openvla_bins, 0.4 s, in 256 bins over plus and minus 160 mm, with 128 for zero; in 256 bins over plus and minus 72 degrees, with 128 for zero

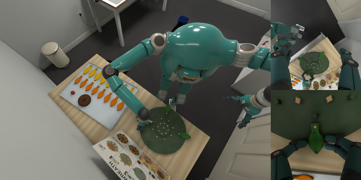R 50 232 907, 1 41 91, -32 86 -39, 43, tips 0 -30 129, 12 29 130, -12 29 130. L 507 112 642, 6 42 90, 13 89 -43, 126, tips 0 75 145, 12 -74 147, -12 -74 147. Base. Camera 1711, -5 -43 -90

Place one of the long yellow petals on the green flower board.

121 112 108 127 131 128 101 128 125 130 128 130 130 128 131 130 128 128 128 128 128 128 255 128 128 128 128 128 128 128 128 128 128 128 128
